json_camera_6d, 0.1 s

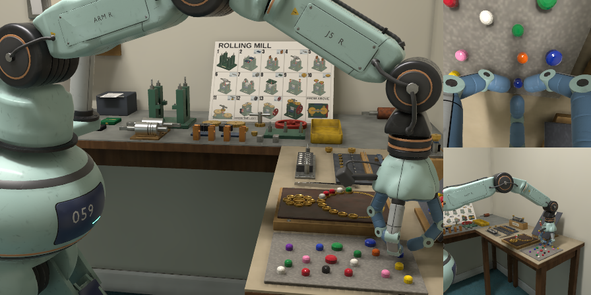R 271 155 802, 0 97 25, 53 -21 82, 19, tips 0 -18 133, 15 8 133, -15 9 133. Camera 367, -1 -97 -25
{"arm": {"position": [0.271, 0.155, 0.802], "rotation": [-0.848, -0.131, 0.513, 0.529, -0.214, 0.821], "gripper": 0.019, "thumb": [0.000, -0.018, 0.133], "index": [0.015, 0.008, 0.133], "middle": [-0.015, 0.009, 0.133]}}

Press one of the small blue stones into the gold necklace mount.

{"arm": {"position": [0.272, 0.161, 0.805], "rotation": [-0.848, -0.130, 0.513, 0.529, -0.214, 0.821], "gripper": 0.009, "thumb": [0.000, -0.013, 0.133], "index": [0.010, 0.006, 0.133], "middle": [-0.010, 0.006, 0.133]}}
